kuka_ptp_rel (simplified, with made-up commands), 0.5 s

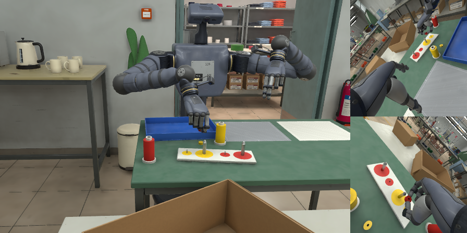R joints 76 35 -69 94 56 -75 41, 628 -120 89, 0 0 -100, 97 26 0, 6, tips 18 32 106, 18 60 108, 6 45 63, -10 42 56, -22 42 51. L joints 78 59 -52 121 82 -84 27, 480 199 195, 0 0 -100, -86 52 0, 96, tips 15 12 123, 23 -106 124, 6 -106 125, -10 -40 66, -21 -39 60. Torso joints 573. Base. Camera 1583 -347 465, -94 13 -31, 13 99 1

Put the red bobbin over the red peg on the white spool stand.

R: PTP_REL {A1 -0.34, A2 -15.96, A3 -5.07, A4 -14.11, A5 -11.95, A6 -3.75, A7 18.44}
R: GRIP(0.0)
L: PTP_REL {A1 0.06, A2 -0.05, A3 0.00, A4 -0.01, A5 0.01, A6 -0.07, A7 0.04}
